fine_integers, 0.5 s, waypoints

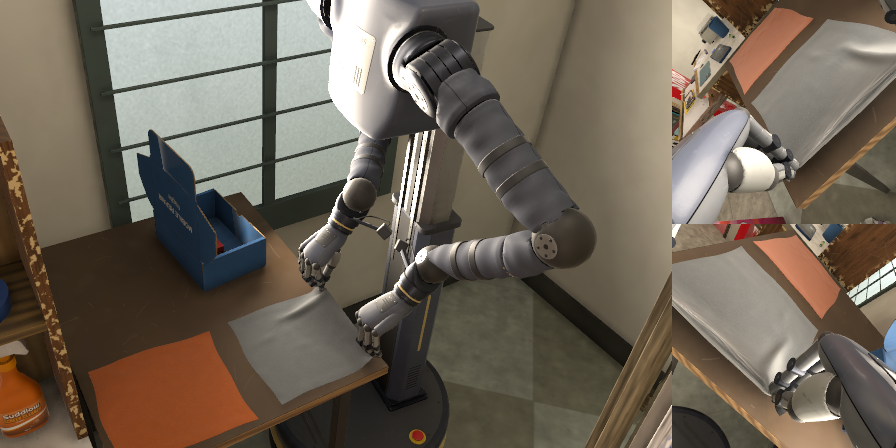R 204 89 48, 2 -3 -100, 95 30 1, 0, tips 14 42 124, 22 49 125, 4 49 125, -13 47 122, -28 49 109. L 179 287 47, 1 4 -100, -100 8 -1, 0, tips 13 -44 125, 21 -48 125, 3 -49 126, -13 -47 122, -28 -49 109. Base. Camera 711 1093 1086, -37 -70 -61, -90 42 7
20420,8855,4757,18410,25011,-180,0,1443,4215,12412,2225,4906,12528,369,4854,12489,-1274,4714,12182,-2793,4946,10874,17868,28733,4750,-21038,22853,284,0,1298,-4376,12487,2133,-4774,12478,299,-4864,12616,-1262,-4729,12184,-2767,-4908,10932,0,0,0

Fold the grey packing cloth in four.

21129,8871,5585,18500,25143,-538,0,1898,7016,11027,1870,3188,11686,492,4110,12057,-1271,4764,12177,-2784,4942,10874,18817,28792,5779,-21165,22988,571,0,1877,-7389,11102,1964,-3351,11789,480,-3915,12078,-1260,-4780,12180,-2764,-4903,10932,-2,0,5
